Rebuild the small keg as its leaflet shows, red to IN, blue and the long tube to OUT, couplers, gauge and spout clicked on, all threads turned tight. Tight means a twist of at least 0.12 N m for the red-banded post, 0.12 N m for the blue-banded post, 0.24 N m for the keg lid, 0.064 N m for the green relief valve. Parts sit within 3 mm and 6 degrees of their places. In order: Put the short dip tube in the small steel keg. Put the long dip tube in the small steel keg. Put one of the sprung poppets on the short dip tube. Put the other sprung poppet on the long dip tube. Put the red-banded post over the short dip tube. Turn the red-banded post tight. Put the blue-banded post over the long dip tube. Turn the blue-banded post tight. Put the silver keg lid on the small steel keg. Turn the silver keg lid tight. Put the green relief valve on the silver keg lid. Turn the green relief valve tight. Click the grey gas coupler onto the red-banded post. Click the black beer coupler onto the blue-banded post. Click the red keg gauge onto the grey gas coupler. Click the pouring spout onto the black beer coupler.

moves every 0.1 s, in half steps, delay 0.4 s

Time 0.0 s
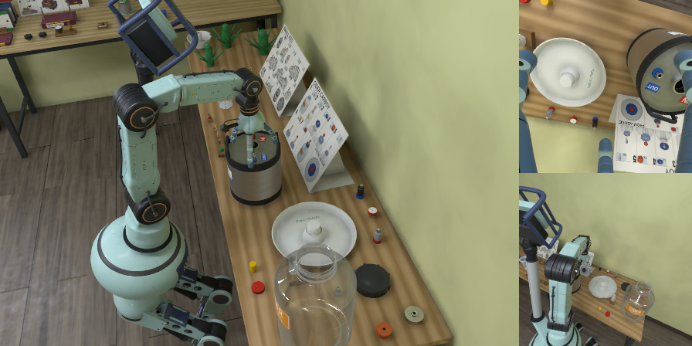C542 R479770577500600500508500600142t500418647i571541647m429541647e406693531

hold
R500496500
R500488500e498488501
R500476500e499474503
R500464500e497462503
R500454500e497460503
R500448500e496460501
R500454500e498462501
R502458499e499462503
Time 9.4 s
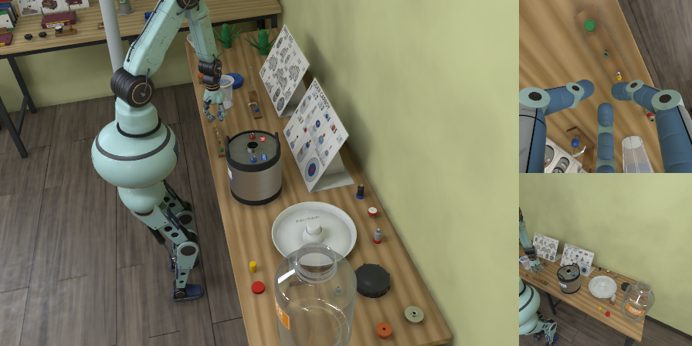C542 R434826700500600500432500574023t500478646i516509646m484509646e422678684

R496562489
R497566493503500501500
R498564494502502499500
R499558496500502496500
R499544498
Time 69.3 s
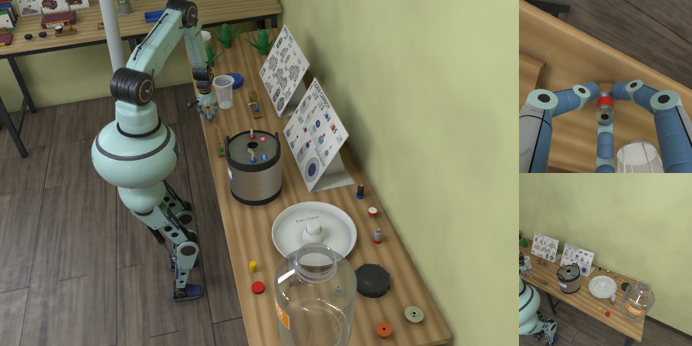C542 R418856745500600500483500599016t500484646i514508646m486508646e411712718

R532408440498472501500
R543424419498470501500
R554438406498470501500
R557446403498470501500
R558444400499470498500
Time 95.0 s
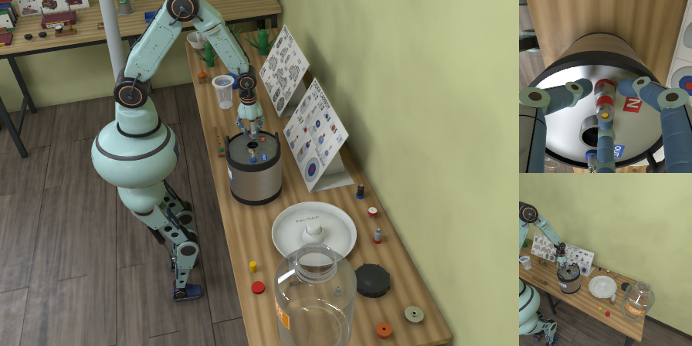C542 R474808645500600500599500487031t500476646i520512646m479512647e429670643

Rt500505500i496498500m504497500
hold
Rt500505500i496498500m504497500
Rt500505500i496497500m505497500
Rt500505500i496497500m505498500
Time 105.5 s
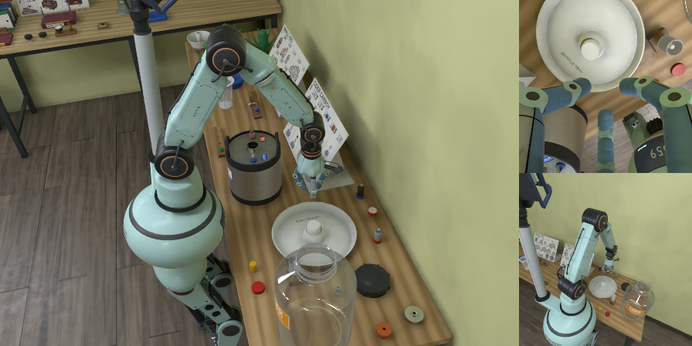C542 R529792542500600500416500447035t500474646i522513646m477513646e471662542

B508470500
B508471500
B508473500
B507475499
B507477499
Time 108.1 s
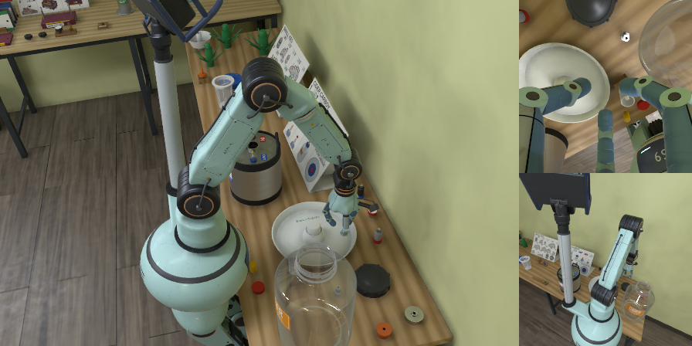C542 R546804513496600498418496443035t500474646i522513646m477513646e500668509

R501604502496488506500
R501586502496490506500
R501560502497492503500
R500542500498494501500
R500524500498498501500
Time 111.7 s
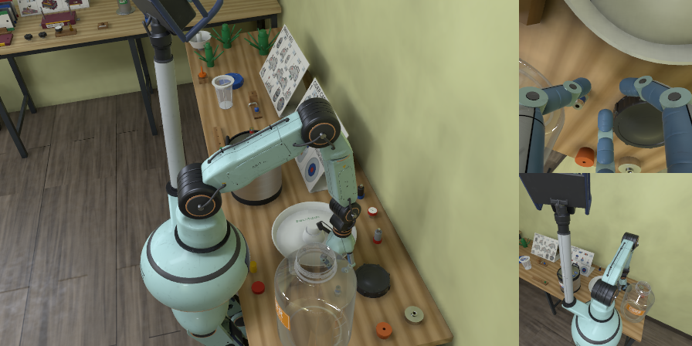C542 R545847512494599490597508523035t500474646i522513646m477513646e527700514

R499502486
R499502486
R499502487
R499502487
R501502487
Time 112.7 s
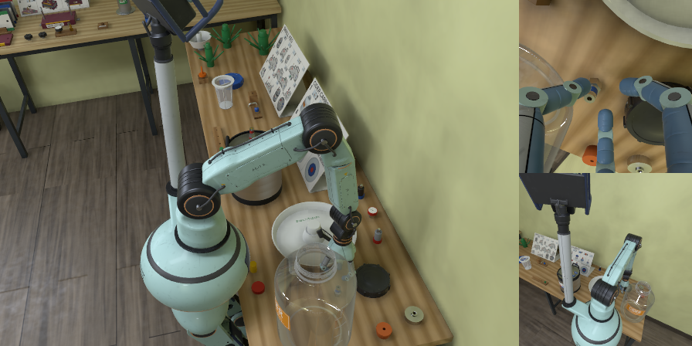C542 R544848504494599490597508523035t500474646i522513646m477513646e528701509

R499502486
R499502486
R499502487
R499502487
R500502489
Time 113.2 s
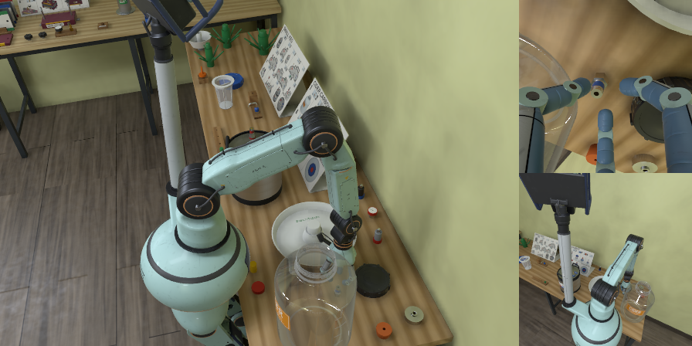C542 R544849500494599490597508523035t500474646i522513646m477513646e528701506

R500502489
R502500493
R500500496
hold
hold
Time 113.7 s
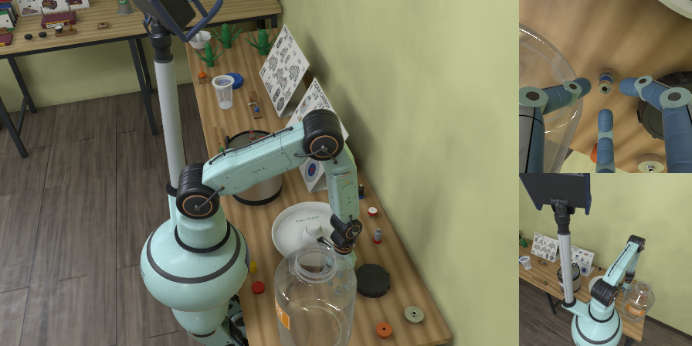C542 R544849497494599490597508523035t500474646i522513646m477513646e528702504

hold
R500512500
R500526500
R500538500500502500500
R500544500500504500500
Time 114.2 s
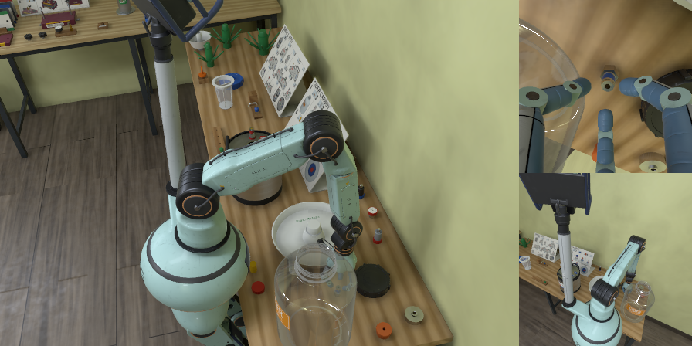C542 R544849496494599490597508523035t500474646i522513646m477513646e528702503

R501538502
R501526502500502500500
R502514499
R502508499
R500504500
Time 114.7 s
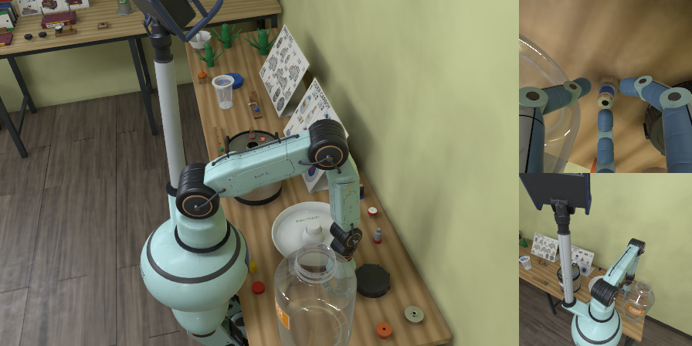C542 R544859496493599490597509521035t500474646i522513646m477513646e532710503

hold
hold
Rt500505500i496498500m504498500
hold
hold
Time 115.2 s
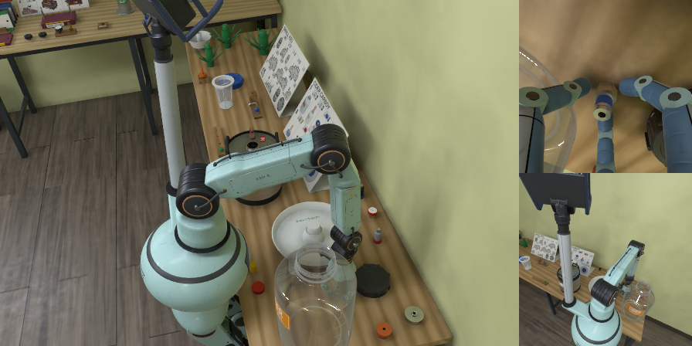C542 R544861496493599490598509520035t500474646i522513646m477513646e533713503

Rt500505500i496498500m504498500
Rt500505500i496498500m504498500
Ri496498500m504498500
Rt500505500i496498500m504498500
Rt500501500i500499500m504497500
Rt500503498i496497498m503498498
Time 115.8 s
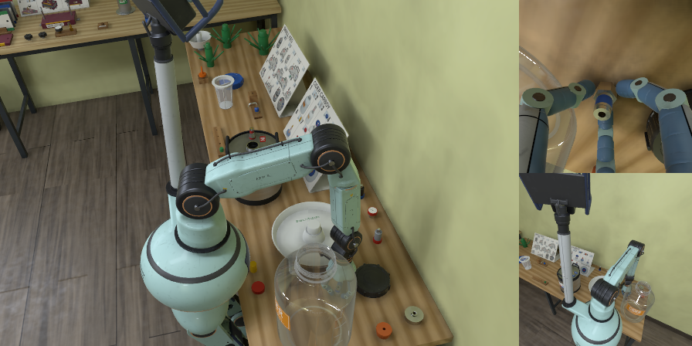C542 R544861496493599490598509520024t500481646i517510646m482511646e533713503

Rt500508496i490494495m509494495
Rt500510495i488493493m511494493
Rt500509496m510494495
hold
hold
R500492500i490494495
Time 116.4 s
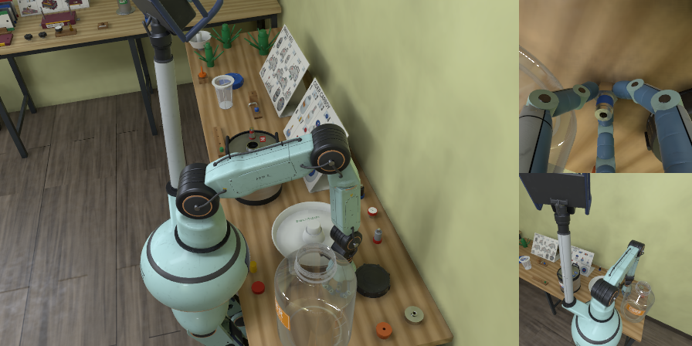C542 R544861496493599490598509520018t500484646i515509646m485509646e533713503

R501484504
R513478523
R527472543
R538462560
R538454571500494500500
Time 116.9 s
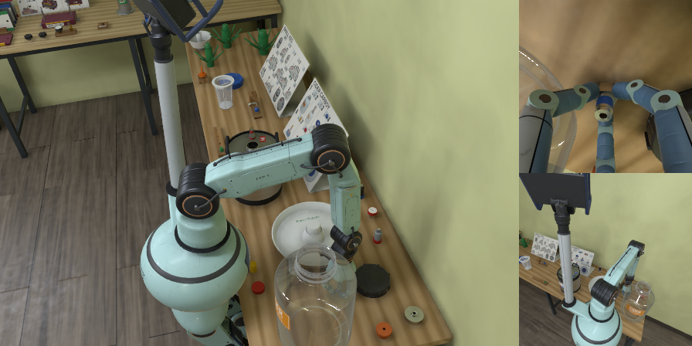C542 R544860496493599490598509520017t500484646i514509646m485509646e532711504

R519440572500460500500
R493428569500424500500
R463428575502406499500t500509496i489493494m511494494
R441438579502404499500t500510495i487492493m513493493
R431446583501404502500t500511495i486491492m514492492
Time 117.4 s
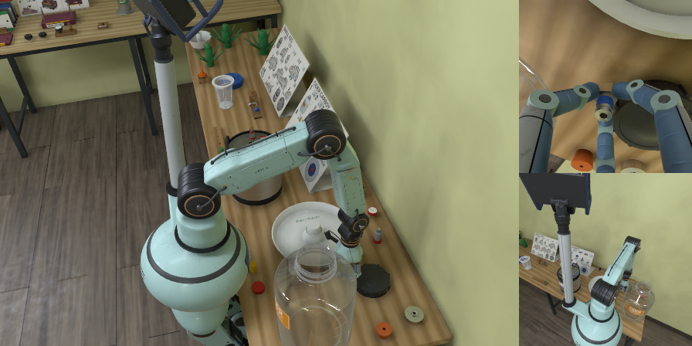C542 R552848512495599489594509532017t500484646i514509646m485509646e528703515

R428450586499402503500t500512494i485491491m515492492
R428452584501402502500
R428452584501404502500
R428452584501406502500
R428452584501404502500
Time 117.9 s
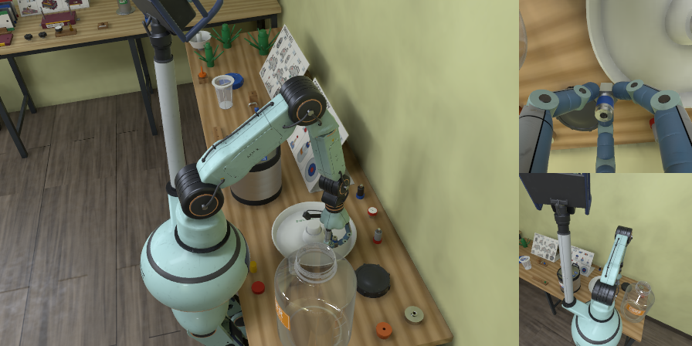C542 R540832532504599489541508591017t500484646i514508646m486509646e512685530

R428454584501404502500
R428454584501404502500
R429452583501406502500
R428452584499404503500
R428454584499404503500
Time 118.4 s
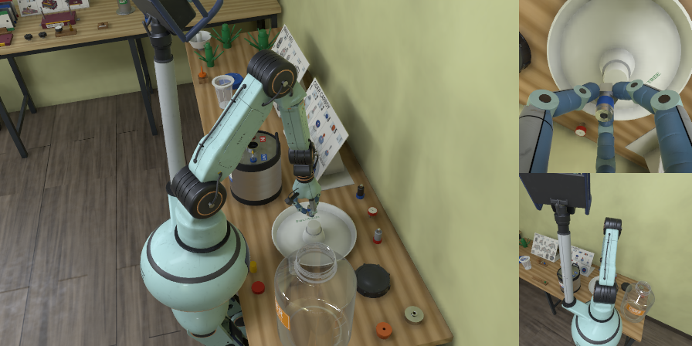C542 R518817558511599497444508583016t500484646i514508646m486509646e492672539

R429452588499402503500
R431452587499404503500
R431452587501406504500
R429452588501404504500
R431456587501404502500
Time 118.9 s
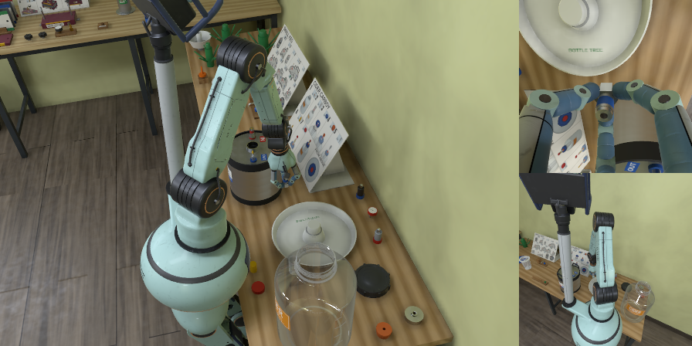C542 R501805579509599504402508515016t500485646i514508646m486509646e475664541

R439470575499416503500
R453486561499430503500
R470502544501448502500
R482512526501468502500
R492512512501486502500
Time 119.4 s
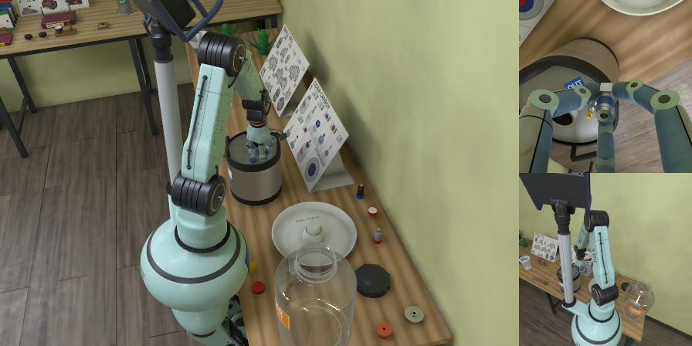C542 R482793602502600509426508433016t500485646i514508646m486509646e465662544

R497510503t500508497i490494495m510494495
R498506501502500499500
R500502500
hold
hold
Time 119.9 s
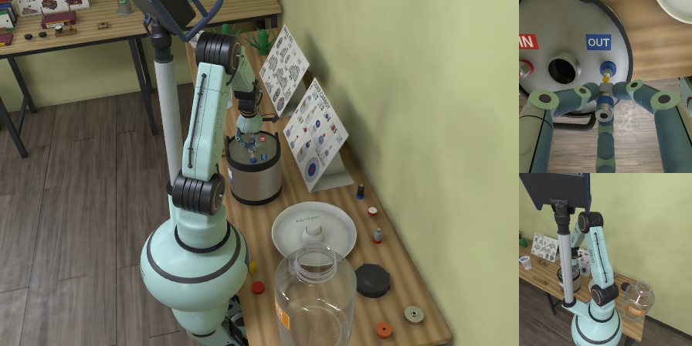C542 R476794610498600508454506412017t500484646i514509646m486509646e464665549

R503508501
R503516503502500499500
R503524503
R502528499
R500528500
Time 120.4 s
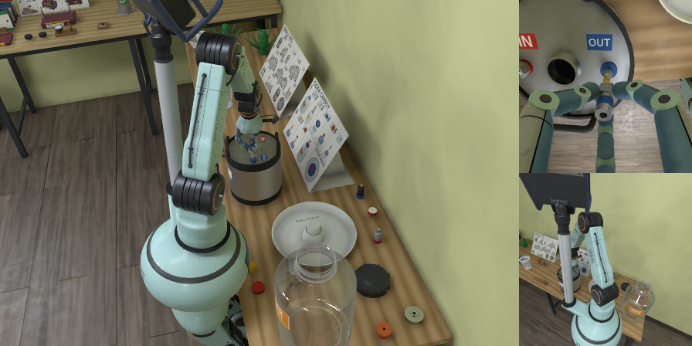C542 R476796610499600509454507412017t500484646i515509646m485509646e464665550

R500526500
R500520500
R500510500
R500506500
R500508500
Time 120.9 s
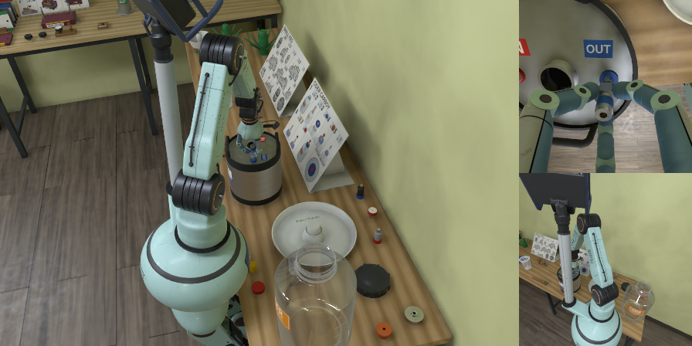C542 R476802610499600509454508412017t500484646i515509646m485509646e466669554

R500508500
R500508500
R500508500
R500510500
hold
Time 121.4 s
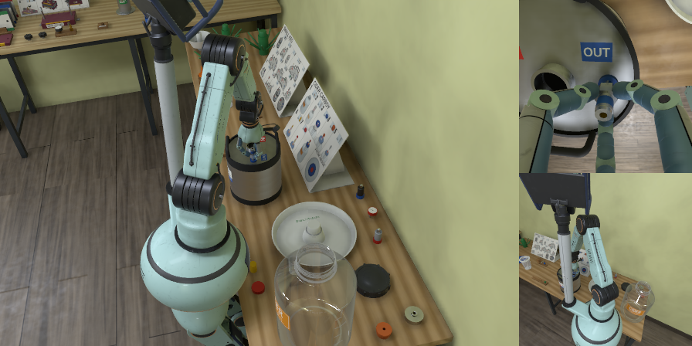C542 R476805610499600509454508412017t500484646i515509646m485509646e467670556

hold
R500502500500548500500t500510495i487492493m512493494
R500502500500598500500t500509496i489493494m510494495
R500502500500616500500t500510495i487492493m512493494
R500502500500618500500t500511494i486491492m514492492
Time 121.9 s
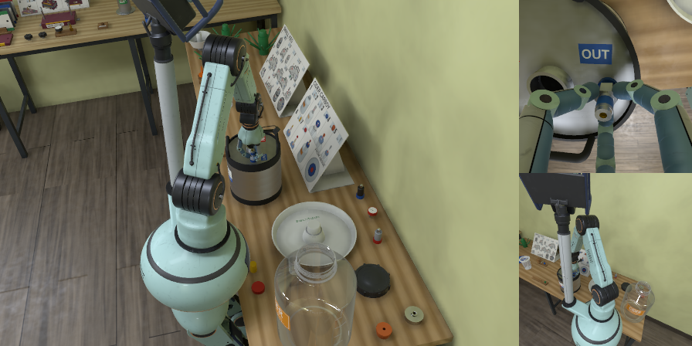C542 R476806610499600509450508414017t500484646i514509646m485509646e467671557

R500502500500620500500t500512494i485491491m514491492
R500502500501618502500
R500502500501618502500
R500502500498616501500
R501502502498620501500
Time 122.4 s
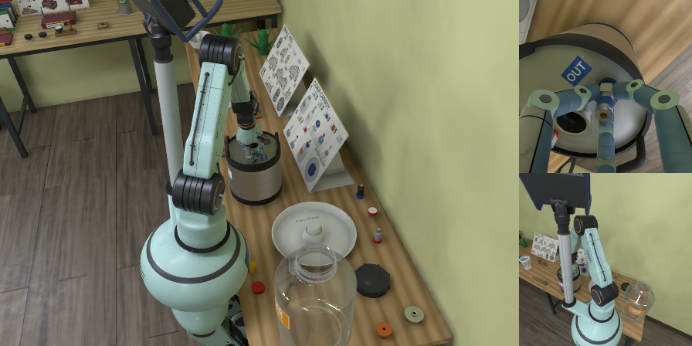C542 R476807610508600505400508504016t500485646i514508646m486509646e464671558

R501502502500618500500
R500500500500618500500
R501500502501618502500
R501502502501620502500
R502500499500618500500
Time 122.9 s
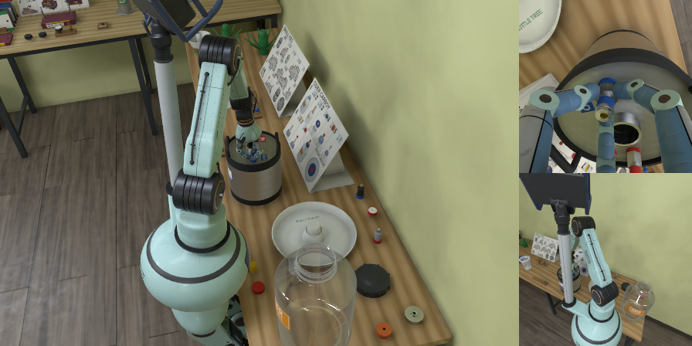C542 R476807610508600495459508591016t500485646i515508646m486509646e464674561

R502500499500616500500
R502502499501616502500
R502500499501616502500
R502500499500618500500
R502500499500618500500i484492491
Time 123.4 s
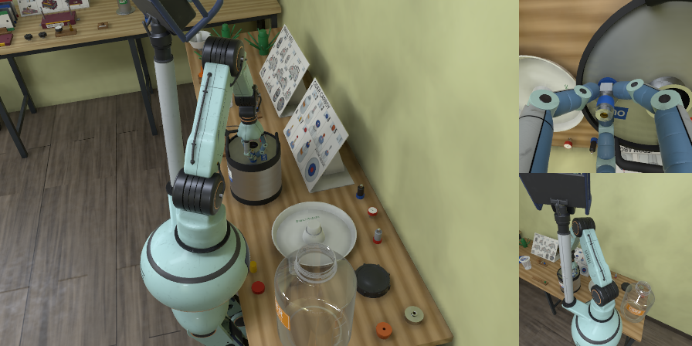C542 R476807610500600491555508583016t500485646i515508646m486509646e466675562

R502500499501618502500
R502500499501618502500
R502500499500618500500
R500500500500618500500
R499500498500618500500
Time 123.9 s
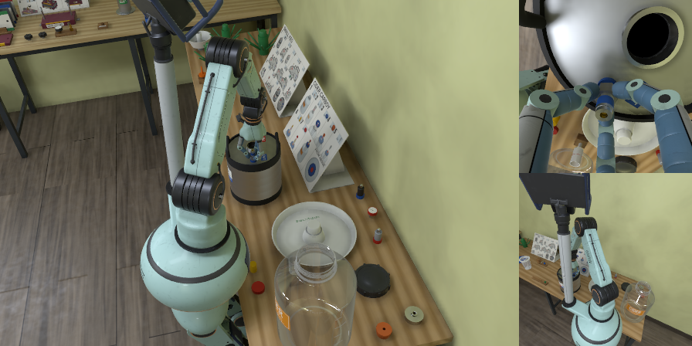C542 R476807610491600497597508478016t500484646i515508646m486509645e469675561

R501500497500618500500
R499500498500608500500
R500500500500568500500
R500500500500524500500
R500500500500504500500t501510495i487494493m511493494
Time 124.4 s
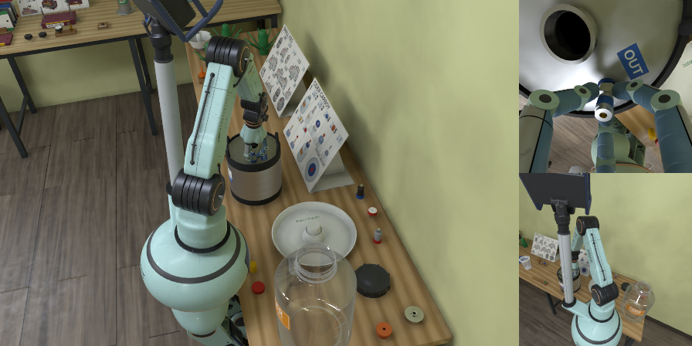C542 R476807610493600506534508406016t500484646i514508646m486508645e469672558

Rt501508496i489495495m508494496
Rt500506497i492496496m506495497
Rt500502499i497499499m503498499
Rt500499500i501500500m500501500
Rt500497500i503501500m498502500
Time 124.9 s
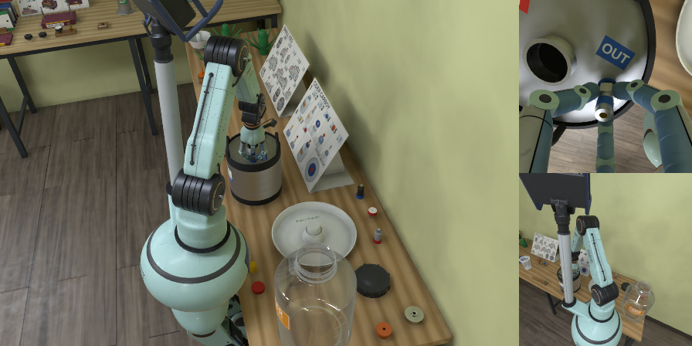C542 R476807610495600508504508400018t500483646i515509646m485509646e468672557

Rt500495500i504502500m496502500
Rt500494500i505503500m495503500
Rm496502500
hold
R500500500499492498500
R500500500493452492500
R498502501489408487500
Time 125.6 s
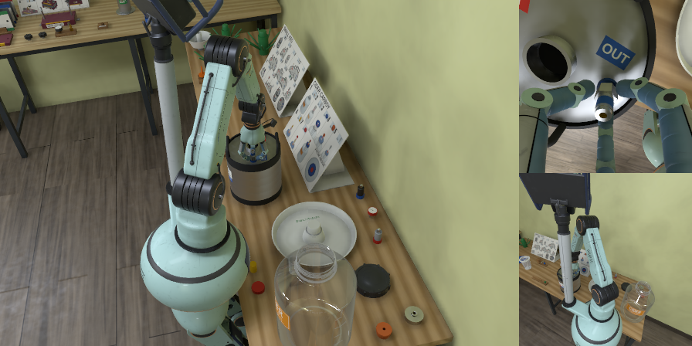C542 R476807610495600508504508400030t500477646i520511646m480512646e468672557

R499502503491388488500
R500500500498386494500
R502500499499384498500
R502500499500386500500
R500500500500384500500
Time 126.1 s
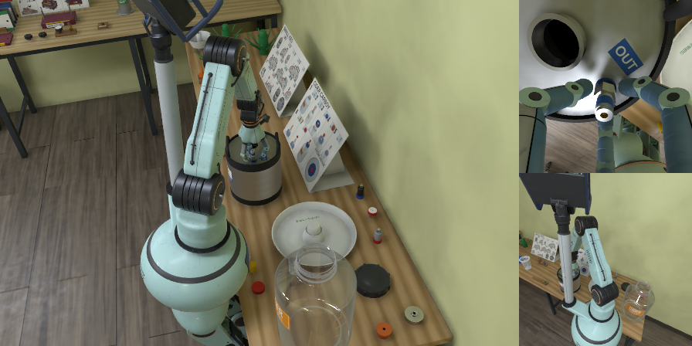C542 R476807610500600500558500418032t500476646i521512646m479512646e466673560

R500500500500386500500
R498500501500386500500
R500500500500386500500
R500500500499382498500
R500500500499386498500
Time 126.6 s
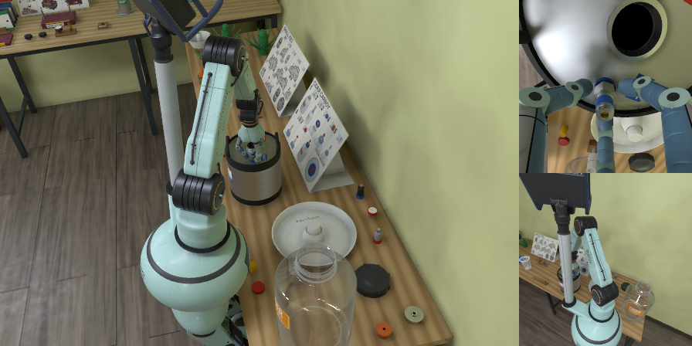C542 R476807610500600500597500524032t500476646i521512646m479512646e466673560

R500500500500384500500
R500500500500384500500
R500500500500384500500
R500500500500384500500
R500500500500386500500
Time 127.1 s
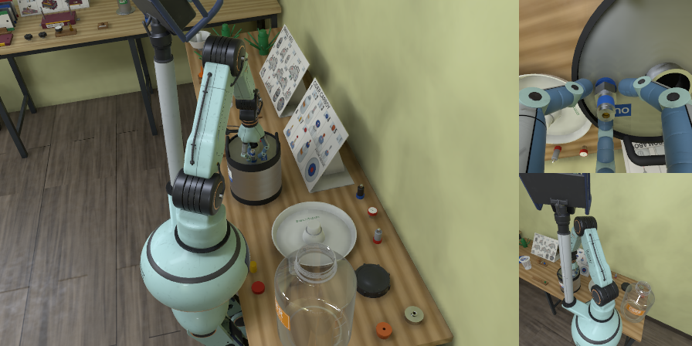C542 R476807610500600500523500597032t500476646i521512646m479512646e466673560

R500500500499386498500
R500500500499384498500
R500500500500384500500
R500500500500384500500
R500500500500384500500
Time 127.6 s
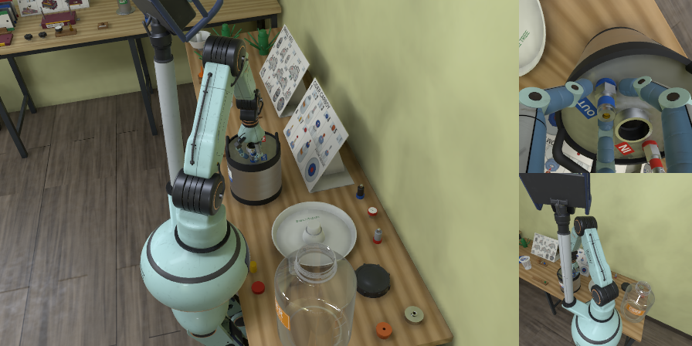C542 R476807610500600500432500574032t500476646i521512646m479512646e466673560

R500500500500384500500
R500500500502392499500t500504500i496498500m503498500
R500500500502434499500
R500500500500476500500t500504500
Rt500504500i496498500m503498500
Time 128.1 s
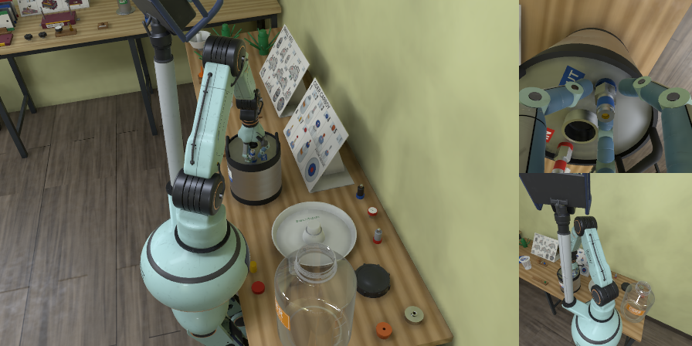C542 R476807610500600500404499473032t500476646i521512646m479512646e466673560

Rt500504500i496498500m503498500
Rt500504500i496498500
Rt500499500i496498500m503498500
Rt500503499i497498499m503498499
Rt500509496i490494494m510494495
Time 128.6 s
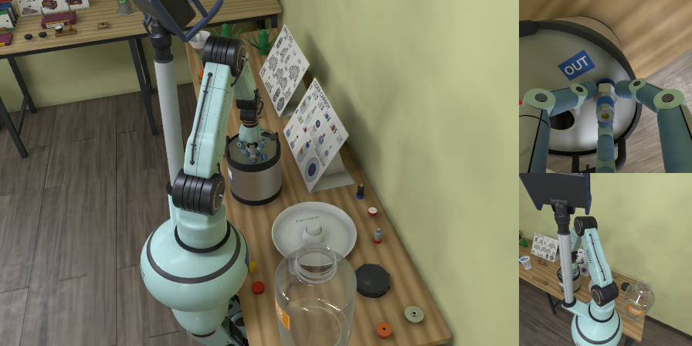C542 R476807610499600500416500446020t500483647i515509647m484509646e466673560

Rt500515493i484490489m516491490
Rt500515492i482490488m518490489
Ri483490490m517490490
Rt500514493i483490490
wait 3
R500500500500548500500
R500500500500596500500
R500498500500614500500
R500500500500616500500
R500500500500616500500
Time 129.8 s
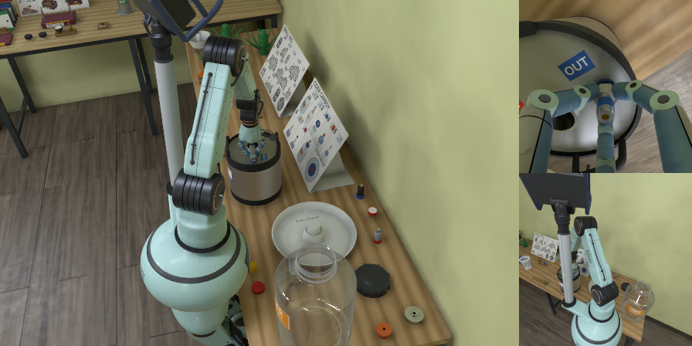C542 R476807610500600500409500459016t500484646i514508646m485509646e467673560

R500498500500616500500
R500500500501618502500
R500500500501616502500
R500498500501616502500
R501500502500614500500
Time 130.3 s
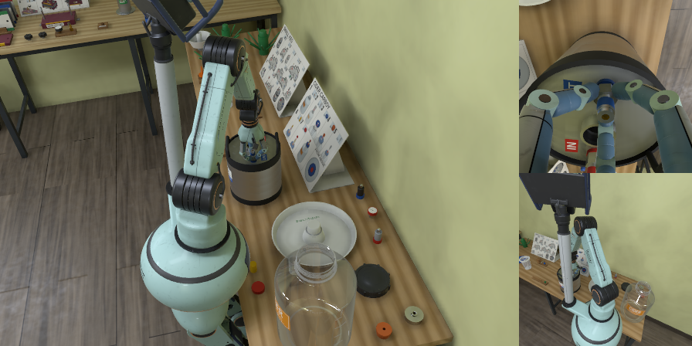C542 R476807610500600500421500561016t500484646i514508646m486509646e466673560

R503500501500616500500
R502498499501614502500
R502500499501614502500
R502500499500616500500
R500500500500618500500
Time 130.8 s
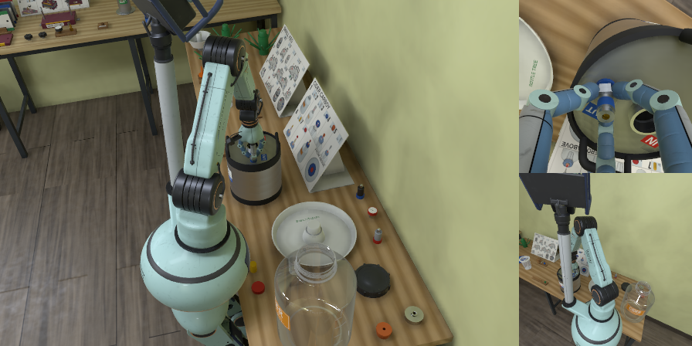C542 R476807610500600500518500598016t500484646i514508646m486509645e466673560

R502500499501616502500i482491489m515489490
R502500499501616502500
R502500499500616500500
R502500499500614500500
R500500500500616500500
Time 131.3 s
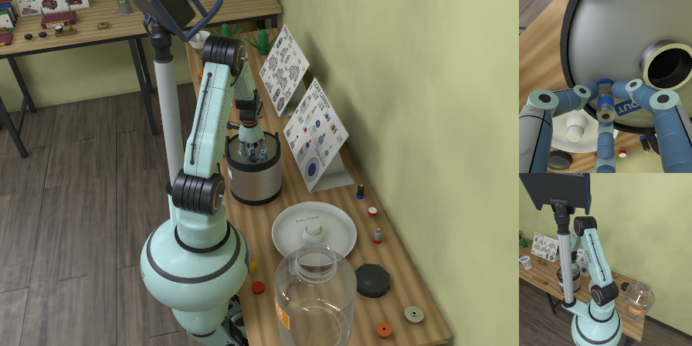C542 R476807610500600500592500540016t500484646i514508646m486509645e466673560

R500500500500616500500
R500500500500618500500
R499498498501616502500
R499498498501606502500
R500500500500568500500
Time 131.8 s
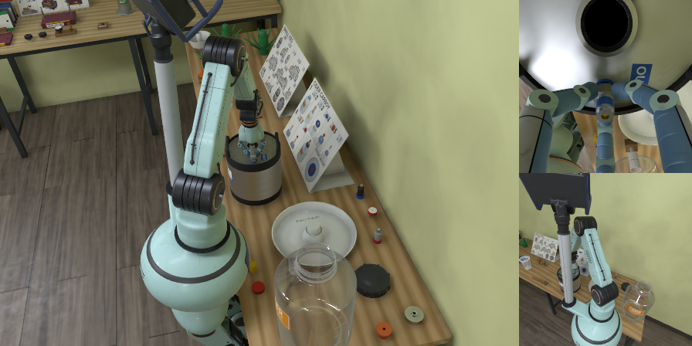C542 R476807610500600500578500437016t500484646i514508646m486508645e466673560

R500500500500524500500
hold
hold
Rt500511495i487493493m512492493
Rt500504498i495498498m504497498
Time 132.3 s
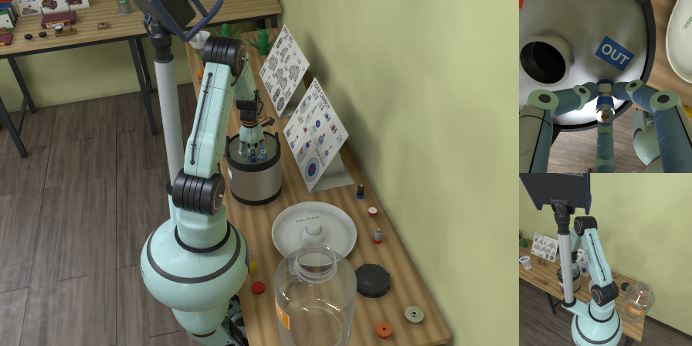C542 R476807610500600500505500400016t500484646i514508646m485508645e467673560

Rt500499500i501500500m499500500
Rt500497500i503501500m497501500
Rt500495500i504502500m496502500
Rt500494500i505503500m495503500
Rm497502500
Rm498502501
R500500500500492500500
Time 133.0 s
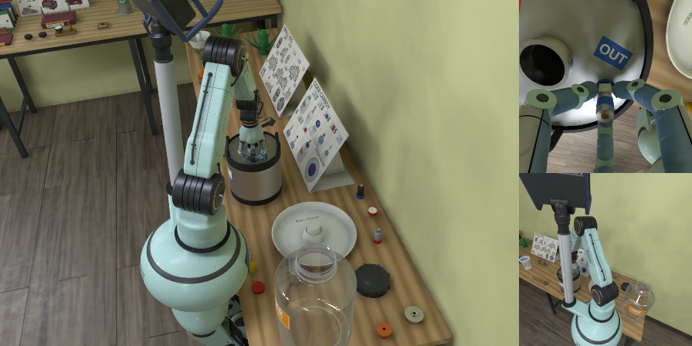C542 R476807610500600500504500400022t500481646i516509646m483509646e467673560

R500500500499452498500
R500500500499408498500
R500500500500388500500
R500500500500386500500
R500500500500384500500
